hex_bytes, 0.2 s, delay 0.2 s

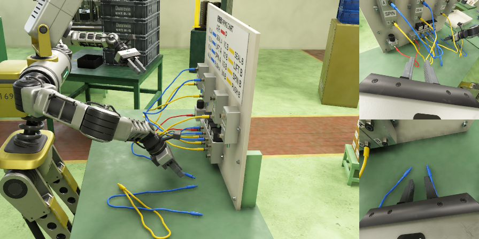R 22 703 1168, 60 79 14, 22 0 -98, 26. L -162 477 1662, 66 52 -54, -64 1 -77, 25. Base. Camera 758, 1 39 92, 100 -3 0

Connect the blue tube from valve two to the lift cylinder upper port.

8106CC8537F37FE814C27800800800800800800C4B800800800
